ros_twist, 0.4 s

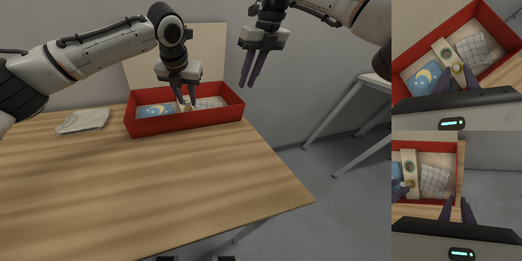R 630 -189 965, 8 6 -99, 14 -99 -5, 24. L 602 33 909, 41 -11 -91, -27 -96 0, 40. Base. Head 0 43. Camera 153 0 1169, 73 0 -68, 0 -100 0

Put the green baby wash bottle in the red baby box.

right_twist: {linear: {x: 0.000, y: 0.000, z: 0.000}, angular: {x: 0.00, y: 0.00, z: 0.00}}
right_gripper: {position: 0.024}
left_twist: {linear: {x: -0.005, y: 0.002, z: 0.012}, angular: {x: 0.00, y: 0.00, z: 0.00}}
left_gripper: {position: 0.040}
cmd_vel: {linear: {x: 0.000, y: 0.000}, angular: {z: 0.000}}
head: {pan: 0.00, tilt: 0.00}
